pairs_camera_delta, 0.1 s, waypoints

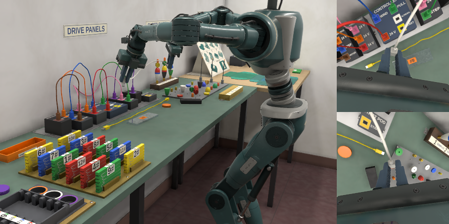R 5 -233 1912, -19 82 54, -23 -57 79, 13. L -179 -134 1560, -36 79 49, 87 10 48, 13. Base. Camera 1282, 4 -96 -28

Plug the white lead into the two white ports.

R: position x=-100 y=-12 z=+28 rotation rx=-5.0 ry=+6.1 rz=+16.3 grip=-13 | L: position x=-80 y=-17 z=+47 rotation rx=+8.5 ry=-12.4 rz=-0.1 grip=-13 | base forward=+0 left=+0 turn_left=+0.0
